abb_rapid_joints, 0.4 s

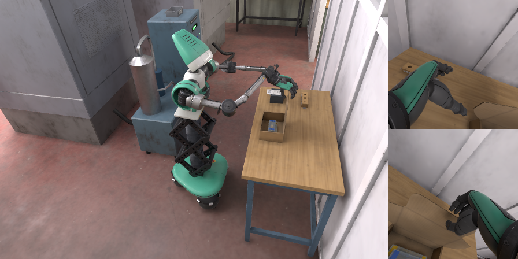R joints 82 8 -53 70 27 -82 45, 673 -1 314, 25 1 -97, 97 1 25, 25, tips 15 26 124, 21 67 125, 4 67 125, -12 67 122, -28 70 109. L joints 56 53 -46 80 68 -35 65, 688 276 206, 39 -72 -58, -87 -49 1, 96, tips 15 12 123, 21 -104 125, 4 -106 125, -13 -107 122, -28 -103 103. Torso joints 300. Base. Camera 610 -1593 1302, -29 72 -63, 95 30 -9
T_ROB_R: MoveAbsJ [82.3,7.8,-53.4,70.1,26.6,-81.6,44.8], vmax, fine, tool0;
T_ROB_R: g_MoveTo 25.4;
T_ROB_R: Set_thumb [15.2,26.3,124.1];
T_ROB_R: Set_index [20.9,66.7,125.4];
T_ROB_R: Set_middle [4.1,66.6,125.2];
T_ROB_R: Set_ring [-12.4,67.1,121.7];
T_ROB_R: Set_little [-27.7,69.7,109.2];
T_ROB_L: MoveAbsJ [56.0,52.9,-45.8,80.1,68.4,-35.3,65.0], vmax, fine, tool0;
T_ROB_L: g_MoveTo 96.0;
T_ROB_L: Set_thumb [14.9,12.1,123.0];
T_ROB_L: Set_index [20.8,-104.4,124.7];
T_ROB_L: Set_middle [3.8,-106.4,125.3];
T_ROB_L: Set_ring [-12.5,-106.7,121.6];
T_ROB_L: Set_little [-27.7,-103.2,102.9];
Set_torso [299.5];
Set_base [0.0,0.0,0.0];

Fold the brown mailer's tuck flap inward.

T_ROB_R: MoveAbsJ [82.1,7.8,-53.4,70.1,26.5,-81.4,44.9], vmax, fine, tool0;
T_ROB_R: g_MoveTo 13.0;
T_ROB_R: Set_thumb [16.0,39.5,121.1];
T_ROB_R: Set_index [20.9,58.8,123.5];
T_ROB_R: Set_middle [4.1,62.3,123.9];
T_ROB_R: Set_ring [-12.4,66.0,121.7];
T_ROB_R: Set_little [-27.6,68.6,109.2];
T_ROB_L: Set_thumb [14.9,12.4,123.3];
T_ROB_L: Set_index [20.8,-106.2,124.4];
T_ROB_L: Set_middle [3.8,-106.6,125.3];
T_ROB_L: Set_ring [-12.8,-106.7,121.9];
T_ROB_L: Set_little [-27.8,-104.1,102.5];
Set_base [0.0,-0.1,0.0];
